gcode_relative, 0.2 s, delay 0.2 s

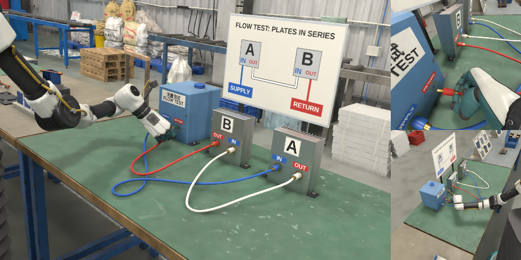R 542 -522 851, 60 -21 -78, -52 -84 -17, 0, tips 16 34 107, 19 52 109, 7 45 62, -10 43 56, -22 42 51. Base. Camera -757 -823 1347, 93 15 -33, 18 -98 7

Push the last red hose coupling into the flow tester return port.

G91 G1 X3.7 Y-3.5 Z-1.0
